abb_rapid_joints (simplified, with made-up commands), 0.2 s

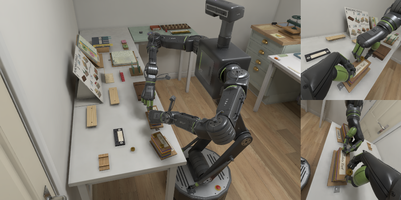R joints 84 42 -104 117 68 -40 15, 397 -47 81, 0 0 -100, 40 92 -1, 26, tips 15 26 125, 24 67 125, 7 67 126, -10 40 66, -21 39 60. L joints 79 53 -113 118 48 -10 80, 379 40 78, -28 -64 -71, -91 41 -1, 0, tips 16 -41 124, 24 -51 126, 6 -46 120, -10 -41 61, -22 -40 55. Torso joints 473. Base. Camera 636 999 927, -18 -78 -60, -98 21 1
T_ROB_R: MoveAbsJ [84.0,42.5,-103.8,117.2,68.3,-40.5,15.3], v10, fine, tool0;
T_ROB_R: g_MoveTo 25.8;
T_ROB_R: Set_thumb [15.3,26.3,124.6];
T_ROB_R: Set_index [23.7,67.3,125.2];
T_ROB_R: Set_middle [6.7,67.0,125.6];
T_ROB_R: Set_ring [-9.6,40.1,66.1];
T_ROB_R: Set_little [-21.0,39.2,59.8];
T_ROB_L: MoveAbsJ [78.8,53.2,-113.2,117.9,47.7,-10.3,79.7], v10, fine, tool0;
T_ROB_L: g_MoveTo 0.0;
T_ROB_L: Set_thumb [16.4,-41.4,124.3];
T_ROB_L: Set_index [23.5,-50.9,125.6];
T_ROB_L: Set_middle [5.6,-45.7,119.8];
T_ROB_L: Set_ring [-10.3,-41.0,60.7];
T_ROB_L: Set_little [-21.7,-40.3,54.7];
Set_torso [472.8];
Set_base [0.0,0.0,0.0];

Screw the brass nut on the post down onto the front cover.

T_ROB_R: MoveAbsJ [88.5,40.4,-107.8,110.9,92.2,-37.1,-16.4], v150, fine, tool0;
T_ROB_R: g_MoveTo 26.4;
T_ROB_R: Set_thumb [14.6,26.6,124.6];
T_ROB_R: Set_ring [-9.6,40.2,66.2];
T_ROB_R: Set_little [-20.8,39.2,59.9];
T_ROB_L: MoveAbsJ [77.3,53.1,-113.2,117.2,46.9,-10.5,79.6], v60, fine, tool0;
T_ROB_L: Set_thumb [15.7,-45.8,123.2];
T_ROB_L: Set_index [23.1,-47.9,124.8];
T_ROB_L: Set_middle [6.0,-50.3,124.5];
T_ROB_L: Set_ring [-9.7,-40.5,61.4];
T_ROB_L: Set_little [-21.3,-40.3,54.5];
Set_torso [470.1];
Set_base [0.0,-0.1,0.0];
